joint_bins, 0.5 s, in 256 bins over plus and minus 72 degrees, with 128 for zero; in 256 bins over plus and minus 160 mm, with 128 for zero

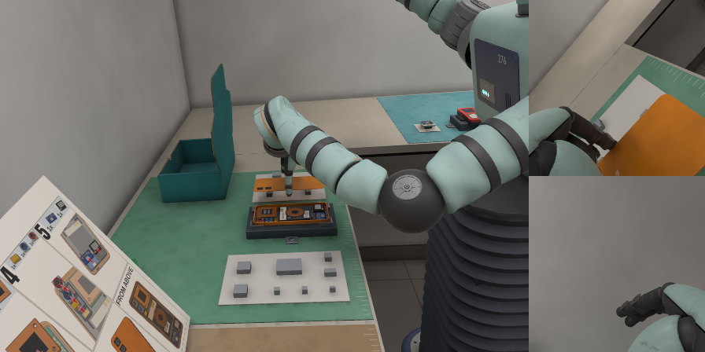R joints 124 76 -68 131 -139 77 -64, 466 -46 448, 40 75 -52, 91 -37 17, 81, tips 13 -10 103, 18 89 104, 3 90 105. L joints 66 27 -41 83 105 -90 -11, 527 -9 57, 1 -1 -100, 1 100 -1, 45, tips 13 -1 105, 13 -81 106, 5 -37 54. Torso joints 194. Camera 514 847 480, 7 -90 -42, -100 -4 -8

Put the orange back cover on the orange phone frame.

128 128 128 128 128 128 128 255 128 128 128 128 128 128 128 128 128 118 142 135 137 137 123 121 97 128 128 128 128 128 128 128 127 127 128
